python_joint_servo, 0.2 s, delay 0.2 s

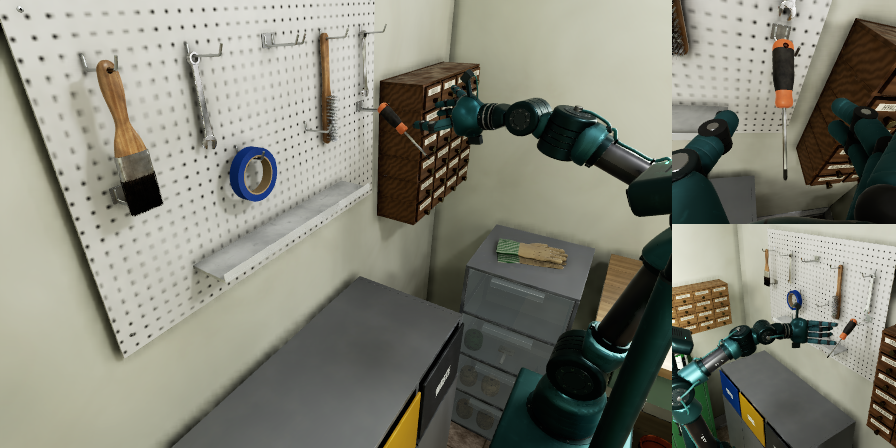R joints 3 -19 95 10 22 74, 485 -79 613, 96 -21 -16, -17 -96 23, 78, tips 0 -49 145, 35 102 130, 12 47 147, -12 47 147, -35 102 130. Camera 65 928 878, 52 -71 -47, -82 -58 -3
arm.servo_j([0.054, -0.328, 1.662, 0.174, 0.392, 1.292])
arm.gripper.move(0.078)
arm.move_thumb(0.000, -0.049, 0.145)
arm.move_index(0.035, 0.102, 0.130)
arm.move_middle(0.012, 0.047, 0.147)
arm.move_ring(-0.012, 0.047, 0.147)
arm.move_little(-0.035, 0.102, 0.130)

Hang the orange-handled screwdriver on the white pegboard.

arm.servo_j([0.051, -0.342, 1.672, 0.176, 0.388, 1.292])
arm.gripper.move(0.079)
arm.move_thumb(0.000, -0.050, 0.145)
arm.move_middle(0.012, 0.048, 0.147)
arm.move_ring(-0.012, 0.048, 0.147)
